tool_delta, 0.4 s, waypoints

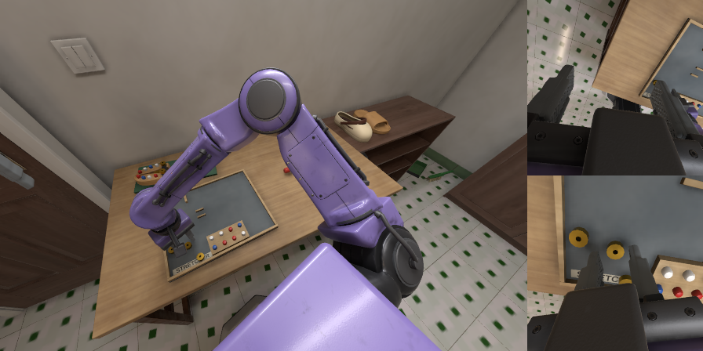R -246 550 205, 0 100 0, 65 0 76, 34. L -533 281 198, 0 100 0, 78 0 63, 94. Base. Head -39 49. Camera 597, 0 75 66, 100 0 0

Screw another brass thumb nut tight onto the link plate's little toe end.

R500500525500500501500 L500500500 E503500
